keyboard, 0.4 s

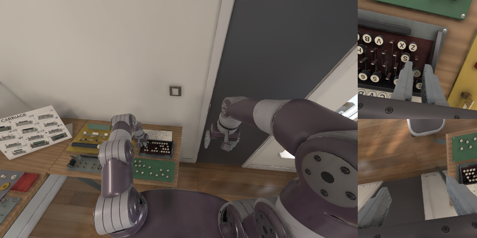R 173 487 286, 0 100 0, -100 0 9, 94. L -277 872 519, 1 100 0, -100 1 9, 19. Base. Camera 929, 0 74 67, 100 0 0

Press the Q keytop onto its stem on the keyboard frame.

L> a1 r4 x19
